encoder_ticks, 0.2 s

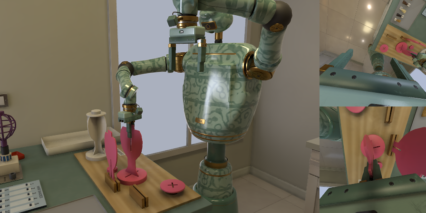R joints 84 43 -103 105 -126 88 -60, 419 -194 236, 0 1 -100, 99 15 0, 5. L joints 131 32 -113 77 162 -119 81, 485 217 578, 1 0 -100, 0 -100 0, 110. Torso joints 504. Base. Camera 1095 782 628, -65 -73 -21, -75 66 0
3004,2535,879,3243,619,3046,1362,5,3538,2409,765,2927,3891,690,2975,110,504,0,0,2048

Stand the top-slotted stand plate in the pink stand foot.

2987,2530,874,3233,609,3029,1369,0,3536,2405,764,2916,3893,686,2972,110,503,0,0,2048
